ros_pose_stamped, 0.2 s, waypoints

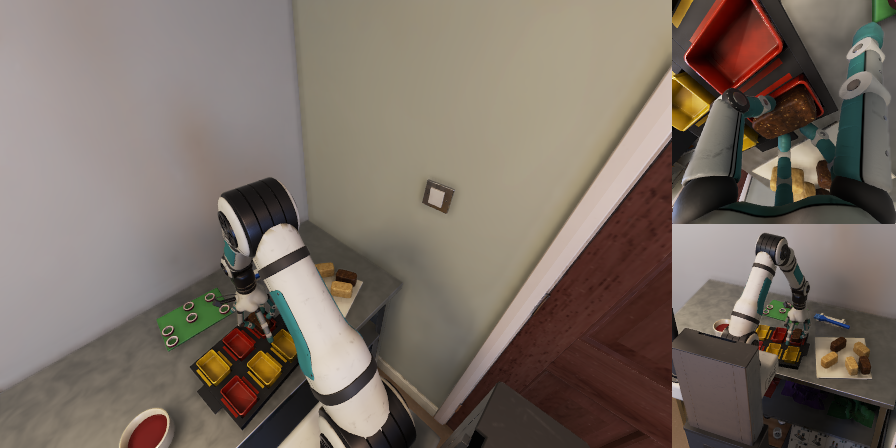R 544 -58 57, -11 -1 -99, 12 -99 0, 43, tips 0 -30 147, 102 -33 139, 17 24 147, -17 24 147, -93 -30 143. Base. Camera 3 125 866, 55 -56 -62, -71 -70 0
pose: {position: {x: 0.5443, y: -0.0580, z: 0.0570}, orientation: {x: 0.996, y: 0.062, z: -0.057, w: 0.004}}
gripper: {position: 0.0427}
thumb: {thumb_x: 0.0000, thumb_y: -0.0297, thumb_z: 0.1466}
index: {index_x: 0.1019, index_y: -0.0331, index_z: 0.1386}
middle: {middle_x: 0.0166, middle_y: 0.0240, middle_z: 0.1466}
ring: {ring_x: -0.0166, ring_y: 0.0240, ring_z: 0.1468}
little: {little_x: -0.0927, little_y: -0.0299, little_z: 0.1430}
base: {forward: 0.0000, left: 0.0000, turn_left: 0.000}

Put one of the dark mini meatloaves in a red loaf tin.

pose: {position: {x: 0.5447, y: -0.0583, z: 0.0569}, orientation: {x: 0.996, y: 0.062, z: -0.057, w: 0.003}}
gripper: {position: 0.0279}
thumb: {thumb_x: 0.0000, thumb_y: -0.0267, thumb_z: 0.1456}
index: {index_x: 0.1021, index_y: -0.0331, index_z: 0.1385}
middle: {middle_x: 0.0156, middle_y: 0.0210, middle_z: 0.1456}
ring: {ring_x: -0.0156, ring_y: 0.0220, ring_z: 0.1458}
little: {little_x: -0.0928, little_y: -0.0300, little_z: 0.1429}
base: {forward: 0.0000, left: 0.0001, turn_left: 0.000}
